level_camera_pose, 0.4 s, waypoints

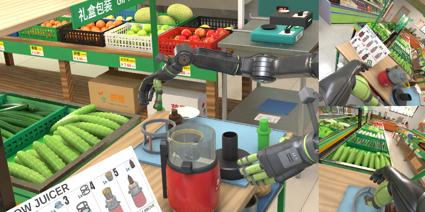R -82 720 1689, -23 92 -30, -75 3 66, 48, tips 15 15 124, 21 78 125, 4 78 125, -12 79 121, -28 81 109. L 202 558 992, -8 45 89, 91 -32 24, 96, tips 15 12 123, 21 -106 124, 4 -106 125, -13 -107 122, -28 -104 102. Base. Camera 905, -2 40 92, 100 6 0
R480680672477592470425503566048t500500500i500500500m500500500r500500500l500500500 L551639498492545589591468524096t500500500i500500500m500500500r500500500l500500500 B500500500

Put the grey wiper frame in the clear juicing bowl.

R476691684479595475425500566048t500499500r500499500 L551640498492545589591467524096
